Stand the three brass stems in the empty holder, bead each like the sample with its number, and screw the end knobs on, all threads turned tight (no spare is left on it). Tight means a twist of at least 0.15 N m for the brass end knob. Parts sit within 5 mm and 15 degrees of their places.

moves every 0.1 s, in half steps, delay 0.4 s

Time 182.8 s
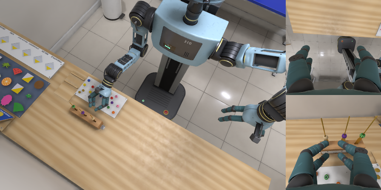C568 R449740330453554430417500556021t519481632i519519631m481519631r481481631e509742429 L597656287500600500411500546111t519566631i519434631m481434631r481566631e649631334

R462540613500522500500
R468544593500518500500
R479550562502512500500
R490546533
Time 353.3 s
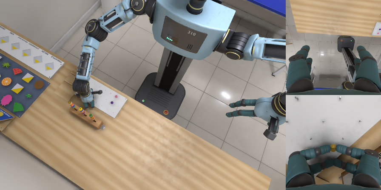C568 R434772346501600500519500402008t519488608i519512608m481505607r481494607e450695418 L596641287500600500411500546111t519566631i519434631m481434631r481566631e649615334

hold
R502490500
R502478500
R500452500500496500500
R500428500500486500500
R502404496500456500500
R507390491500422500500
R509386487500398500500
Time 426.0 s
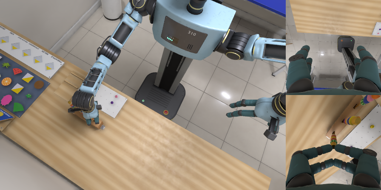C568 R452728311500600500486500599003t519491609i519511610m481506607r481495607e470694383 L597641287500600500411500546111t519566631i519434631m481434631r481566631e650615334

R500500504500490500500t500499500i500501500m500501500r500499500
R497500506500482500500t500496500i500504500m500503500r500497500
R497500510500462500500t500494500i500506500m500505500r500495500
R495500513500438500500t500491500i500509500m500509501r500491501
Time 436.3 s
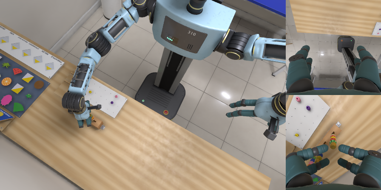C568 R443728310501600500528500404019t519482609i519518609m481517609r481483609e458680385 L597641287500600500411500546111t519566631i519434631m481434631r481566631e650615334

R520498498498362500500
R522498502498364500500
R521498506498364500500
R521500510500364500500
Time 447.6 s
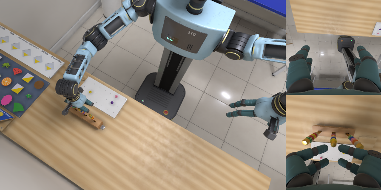C568 R435726323501600500409501542019t519482609i519518609m481518609r481482609e453686397 L597641287500600500411500546111t519566631i519434631m481434631r481566631e650615334

hold
hold
hold
hold
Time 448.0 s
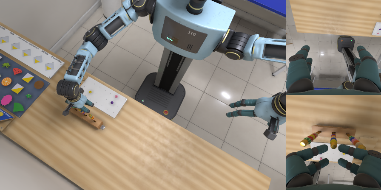C568 R435728323501600500409501542019t519482609i519518609m481518609r481482609e453686397 L597641287500600500411500546111t519566631i519434631m481434631r481566631e650615334

R500498504t500505500i500495500m500495500r500505500
R500498504500502500500
R500498502500504500500t500505500m500495500r500505500
Rt500505500i500495500m500495500r500505500
R500500502500504502500t500505500i500496500m500495500r500505500
Rt500505500i500496500m500495500r500505500
R502500502500504500500m500495500r500505500
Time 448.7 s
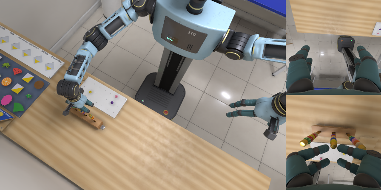C568 R435728323501600500409501542013t519485609i519515609m481515609r481485609e453686397 L597641287500600500411500546111t519566631i519434631m481434631r481566631e650615334

Rt500500499i500501500m500495500r500505500
R502500502500504500500t500501499i500499499m500500499r500500499
R500500502500504500500t500506495i500491494m500494494r500506494
Rt500504498i500494497m500497497r500503497
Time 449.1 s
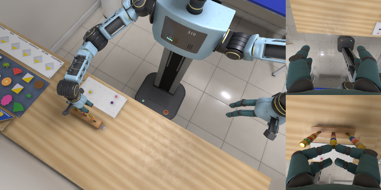C568 R435728323500600500410500544004t519491610i519511609m481509609r481491609e453686397 L597641287500600500411500546111t519566631i519434631m481434631r481566631e650615334

R502498502500502500500i500495497
R502498502500502500500i500494497
R502500502500504500500t500504497i500493496m500497498r500503498
Ri500493495m500496497
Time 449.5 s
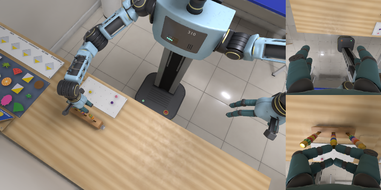C568 R435728323500600500411500546004t519491609i519511609m481507608r481493608e453687397 L597641287500600500411500546111t519566631i519434631m481434631r481566631e649615334

R502500502500504500500t500505497i500492495r500504497
R502500502500504500500
R502500502500504500500t500506496i500491494m500495496r500505496
hold
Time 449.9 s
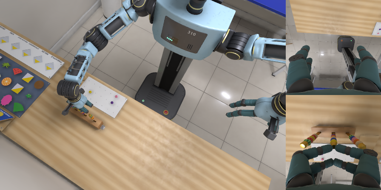C568 R435728323500600500412500547004t519491609i519511609m481506608r481494608e453687397 L597641287500600500411500546111t519566631i519434631m481434631r481566631e649615334

R500500502500504500500t500506495i500490492m500494495r500506495
R500500502500504500500
R502500502500506500500t500507495i500488492m500493495r500507495
R502500502500506500500
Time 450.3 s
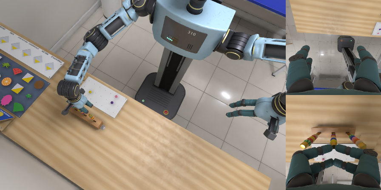C568 R435728323500600500413500550004t519491609i519511609m481506607r481494607e453687397 L597641287500600500411500546111t519566631i519434631m481434631r481566631e650615334

R502500502500508500500t500508494i500487490m500492494r500508494
R502500502500508500500
R502500502500510500500t500509493i500486489m500491493r500509493
R502500502500512500500
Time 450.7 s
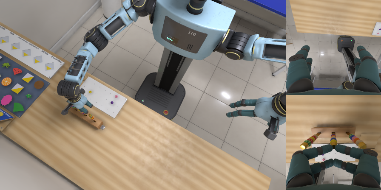C568 R435728323500600500414500552003t519491609i519511609m481506607r481495607e453687397 L597641287500600500411500546111t519566631i519434631m481434631r481566631e649615334

R502500500500514500500
R502500500500516500500t500510493i500485488m500490492r500510492
R502500500500518500500t500510492i500484487m500489491r500511491
R504500500498522500500
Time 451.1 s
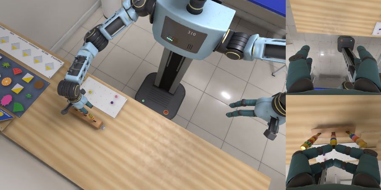C568 R436728323500600500417500555003t519491609i519511609m481505607r481495606e454687397 L597641287500600500411500546111t519566631i519434631m481434631r481566631e649615334

R504500500498524500500t500511491i500483485m500488490
R504500498500530500500r500512490
R504500498500534500500
R504500498500538500500i500482484m500487489r500513489
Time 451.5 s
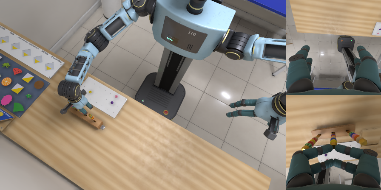C568 R436728323500600500422500562003t519491609i519511609m481505607r481495606e454687396 L597641287500600500411500546111t519566631i519434631m481434631r481566631e650615334

R504500496500542500500t500512490i500482483m500487488r500513488
R504500496500544498500
R504498496500544498500t500513489i500481482m500486487r500514487
R504500496500540500500
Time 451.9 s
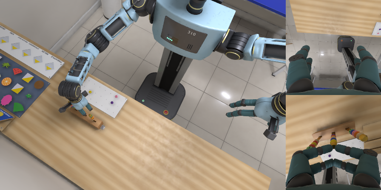C568 R436728322500600500433500574003t519491609i519511609m481505606r481495606e455688395 L597641287500600500411500546111t519566631i519434631m481434631r481566631e649615334

R502500498500534500500i500480480m500485486r500515486
R502500498500526500500
R502500500500520500500t500514488i500479479m500485485r500515485e500496496
hold
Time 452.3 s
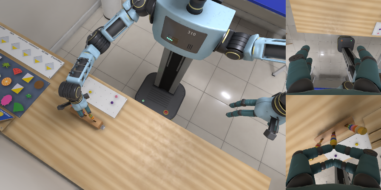C568 R437728321500600500456500590003t519491609i519511609m481505606r481495606e456689394 L597641287500600500411500546111t519566631i519434631m481434631r481566631e649615334

Rt500514487i500478478m500484484r500516484
hold
hold
Rt500508494i500487490m500491493r500509493
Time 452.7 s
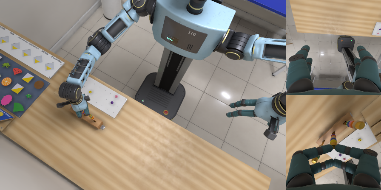C568 R437728320500600500470500595003t519491609i519511609m481505606r481495606e457689393 L597641287500600500411500546111t519566631i519434631m481434631r481566631e650615334

Rt500501500i500501500m500500499r500499500
Rt500498500i500502500m500502500r500498500
Rt500495500i500505500m500504500r500496500
Rt500488500i500511500m500511500r500489500
Rt500482501i500516502m500518503r500482503
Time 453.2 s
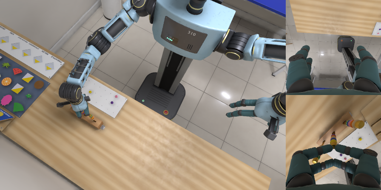C568 R437728320500600500471500596003t519491609i519511609m481505606r481495606e457689393 L597641287500600500411500546111t519566631i519434631m481434631r481566631e649615334

Rt500487501i500511501
Rt500493501m500511503r500489503
hold
Rr500497501
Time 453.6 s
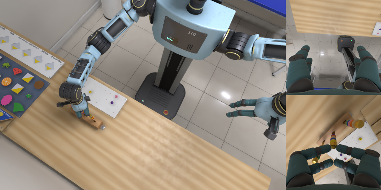C568 R437728320500600500471500596018t519484609i519518609m481512607r481488607e457689393 L597641287500600500411500546111t519566631i519434631m481434631r481566631e649615334

hold
Rm500501500
R500498502
R500496502
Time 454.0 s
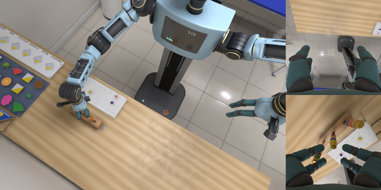C568 R437728320500600500471500596036t519474610i519526610m481525610r481475610e457689393 L597641287500600500411500546111t519566631i519434631m481434631r481566631e649615334

hold
R502496502
R502486504496500502500
R501466506491500505500
R508452521485490508500
R521444545478472516500
R533448572476456522500
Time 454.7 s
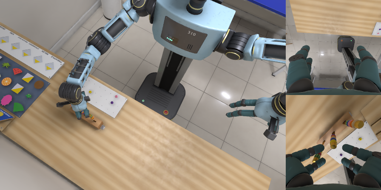C568 R437728320500600500471500596036t519474610i519526610m481526611r481474611e457689393 L597641287500600500411500546111t519566631i519434631m481434631r481566631e649615334

R542456593475442525500
R546466599477438530500e467504639
R544474593478440532500e471488640
R538480578478452532500
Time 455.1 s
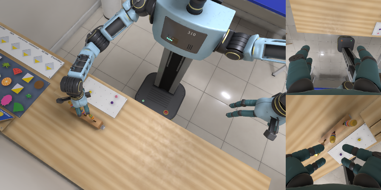C568 R439720324494599490463507593036t519474611i519526610m481526611r481474611e452692404 L597641287500600500411500546111t519566631i519434631m481434631r481566631e650616334

R530486562477464530500
R522492541482476522500
R512496521489486513500
R505498509
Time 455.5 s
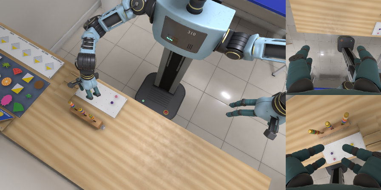C568 R445714338483595473435510576036t519474611i519526610m481526611r481474611e448692422 L597641287500600500411500546111t519566631i519434631m481434631r481566631e649615334

hold
hold
hold
hold
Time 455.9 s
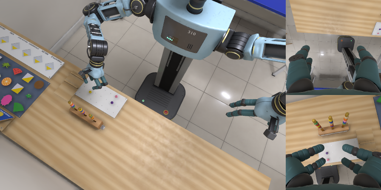C568 R449712346475588459422507562036t519474611i519526610m481526611r481474611e446688439 L597641287500600500411500546111t519566631i519434631m481434631r481566631e649615334

hold
hold
hold
hold
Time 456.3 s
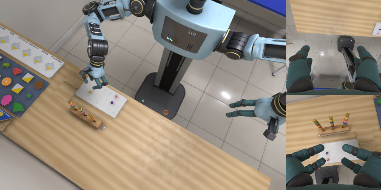C568 R449712345476588459422507562036t519474611i519526610m481526611r481474611e446687439 L596641287500600500411500546111t519566631i519434631m481434631r481566631e649615334

hold
hold
hold
hold
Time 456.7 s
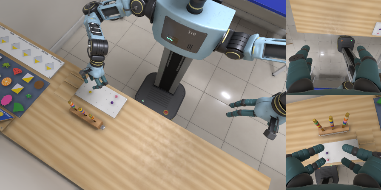C568 R449712346476588459422507562036t519474611i519526610m481526611r481474611e446687439 L596641287500600500411500546111t519566631i519434631m481434631r481566631e649615334

hold
hold
hold
hold
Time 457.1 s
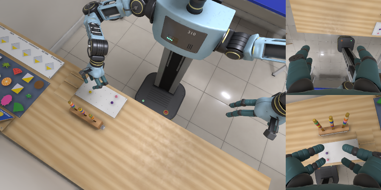C568 R449712346476588459422507562036t519474611i519526610m481526611r481474611e446687439 L596641287500600500411500546111t519566631i519434631m481434631r481566631e649615334

done
